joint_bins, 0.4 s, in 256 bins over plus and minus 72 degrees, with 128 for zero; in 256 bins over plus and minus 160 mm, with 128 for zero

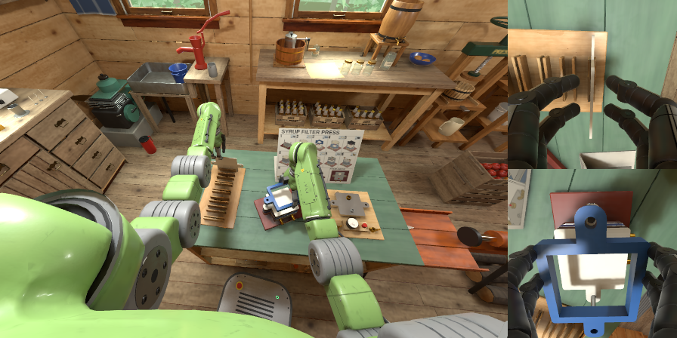R joints -19 -6 69 41 133 130 -62, 511 -48 159, 0 -1 -100, -83 -56 0, 114, tips 18 -65 148, 18 64 148, -18 65 148, -18 -65 148. L joints 14 41 25 28 38 -114 -150, 652 343 154, 0 0 -100, 99 11 0, 27, tips 19 22 146, 18 -22 147, -18 -22 146, -18 22 146. Torso joints 801. Base. Camera 107 19 839, 58 14 -80, 24 -97 0

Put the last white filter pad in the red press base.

128 128 126 129 130 126 129 200 128 128 128 128 128 128 128 128 128 128 128 128 128 128 127 128 127 130 127 55 128 128 128 128 128 128 128 128 128 128 128 128 128 128 128 128
